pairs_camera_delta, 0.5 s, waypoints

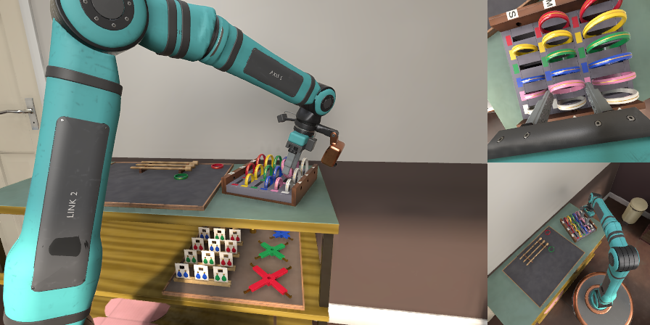R 146 15 843, -26 88 40, 46 -25 85, 61. Camera 314, -3 -96 -27

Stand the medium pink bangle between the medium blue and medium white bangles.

position x=-3 y=+1 z=+1 grip=-2
